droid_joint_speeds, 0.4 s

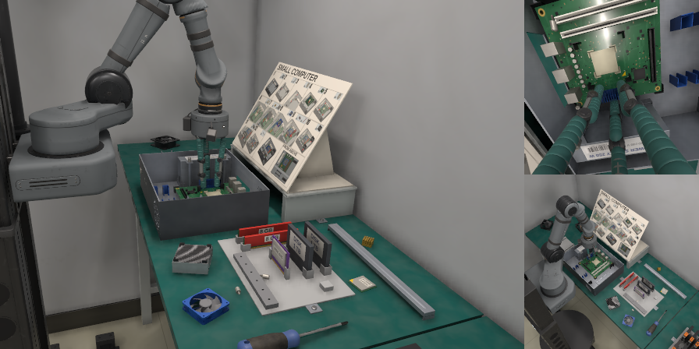R joints -49 52 24 139 -6 21 -128, 412 105 35, -1 0 -100, -87 -50 1, 29. Torso joints 717. Base. Camera 104 -1002 491, 37 86 -35, 93 -37 5

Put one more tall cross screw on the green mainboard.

[0.06, -0.01, -0.37, -0.06, -0.12, 0.50, 0.20, 0.73, 0.000, 0.000, 0.000, 0.000]
